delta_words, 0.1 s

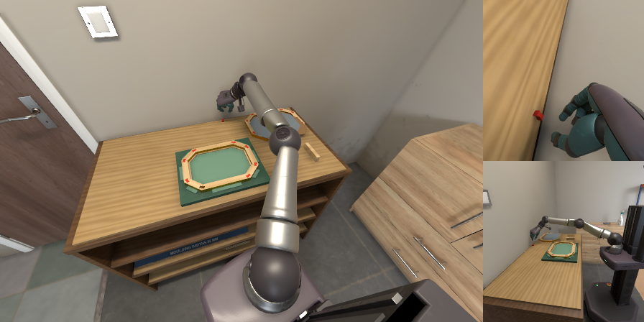R -82 520 851, 1 88 48, -100 -1 3, 9, tips 15 29 125, 15 64 125, 7 43 74, -10 40 66, -21 39 59. Base. Camera 603, 0 73 68, 100 0 0

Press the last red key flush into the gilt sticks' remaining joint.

R down 10 away 7 tipaway 1 ccw 3 open 1t500500500i500500500m500500499r500501500l500501499 B500500500
